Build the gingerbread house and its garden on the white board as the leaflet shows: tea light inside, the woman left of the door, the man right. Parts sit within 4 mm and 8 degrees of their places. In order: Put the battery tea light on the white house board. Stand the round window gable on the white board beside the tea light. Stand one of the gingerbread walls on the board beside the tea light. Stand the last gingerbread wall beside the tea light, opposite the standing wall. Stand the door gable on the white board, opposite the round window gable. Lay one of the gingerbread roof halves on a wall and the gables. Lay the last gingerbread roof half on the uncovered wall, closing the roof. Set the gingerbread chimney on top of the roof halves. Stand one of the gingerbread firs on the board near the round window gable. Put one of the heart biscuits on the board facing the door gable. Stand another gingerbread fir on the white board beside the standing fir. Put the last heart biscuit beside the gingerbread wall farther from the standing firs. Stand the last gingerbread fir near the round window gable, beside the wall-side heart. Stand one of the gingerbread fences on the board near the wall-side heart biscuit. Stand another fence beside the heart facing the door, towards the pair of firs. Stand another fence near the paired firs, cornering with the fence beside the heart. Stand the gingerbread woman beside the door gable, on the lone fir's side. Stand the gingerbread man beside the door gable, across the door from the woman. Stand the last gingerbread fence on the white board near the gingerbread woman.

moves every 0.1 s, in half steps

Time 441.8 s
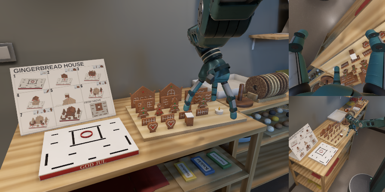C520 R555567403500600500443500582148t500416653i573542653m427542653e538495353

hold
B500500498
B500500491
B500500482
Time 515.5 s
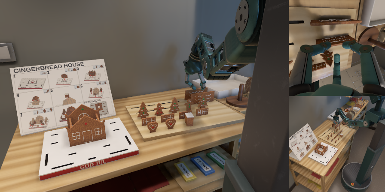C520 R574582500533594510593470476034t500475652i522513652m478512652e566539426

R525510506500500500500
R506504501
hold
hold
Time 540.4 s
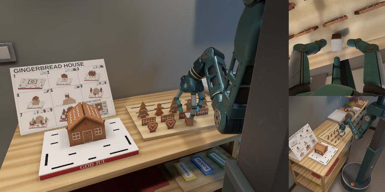C520 R547589440500600500586500449059t500462653i533519653m467519653e561563373

hold
R500510500500494500500t500504500i497498500m503498500
R498524501500488500500t500506500i495497500m505497500
R500536500t500506500
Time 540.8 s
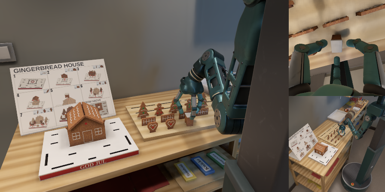C520 R547592440500600500588500452054t500465653i531518653m470518653e561563373

R500536500t500506500i495497500m505497500
R500524500t500506500i495497500m505497500
Rt500506500i495497500m505497500
Rt500506500i495497500m505497500
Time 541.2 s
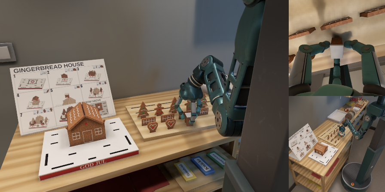C520 R547597440500600499588500453039t500473653i525514653m475514653e561563371

Rt500506500i495497500m505497500
Rt500506500i495497500m505497500
Rt500501500i499500500m505497500
Rt500503499i497498499m503498499
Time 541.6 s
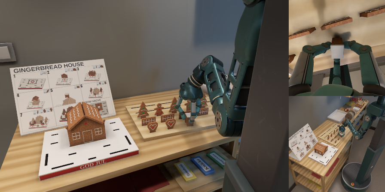C520 R547597440500600500588500453031t500477653i522513653m480512654e561563371

Rt500506497i493496497m506496497
Rt500510496i488493495m510494495
Rt500508497i490494496m508496496
Ri491495496
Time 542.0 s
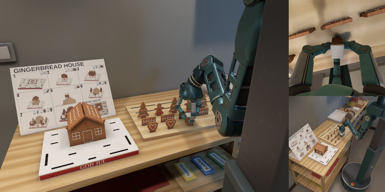C520 R547597440500600500588500453029t500478653i521512653m481511653e561563371

hold
R500496500
R500474500
R500452500502498499500
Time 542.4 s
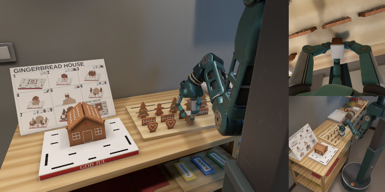C520 R547593440500600500589500453029t500478653i521512653m481511652e561563372

R501440497506492494500
R498440494511482491500
R499454487517470482500
R498472485524460475500t500508497i490494496m508495497
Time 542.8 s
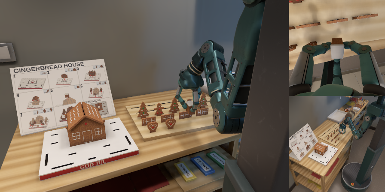C520 R547582439509599512595495469029t500478653i521512653m481511652e560563374

R494482494528452470500i490493495m509495496
R491484508532446468500i490493495
R486482526532444468500i490493495
R480480539531442466500t500509496i490493495
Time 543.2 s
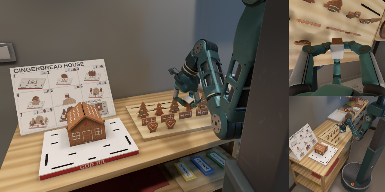C520 R545578443521589541597476504029t500478653i521512652m481511652e558564369

R471474547531440466500i489493495m510495495
R463470550531440466500t500510496i489492495m510494495
R453468549531440466500i489492494
R446468546529438467500i489492494
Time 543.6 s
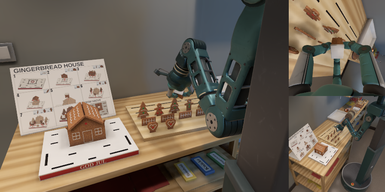C520 R536572454516571568578448536028t500478652i521512652m481511652e555563371

R439466541529436467500i489492494
R431466537528436466500i489492495
R425468531527438464500i489492495
R421470524525438465500i489492495
